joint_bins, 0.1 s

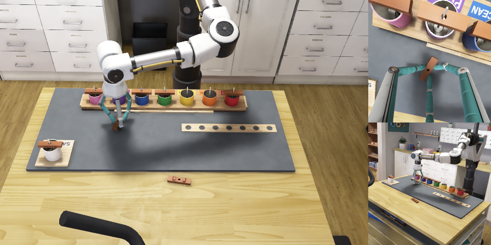R joints 60 47 118 95 -69 -87 -150, -96 -671 889, 0 -1 -100, 100 4 0, 25, tips 0 -19 199, 16 10 199, -16 10 199. Torso joints 458. Base. Camera 334 -1473 1818, -15 67 -72, 97 26 3

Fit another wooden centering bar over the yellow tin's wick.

128 128 127 129 128 127 127 13 128 128 128 128 128 128 128 128 128 128 128 128 128
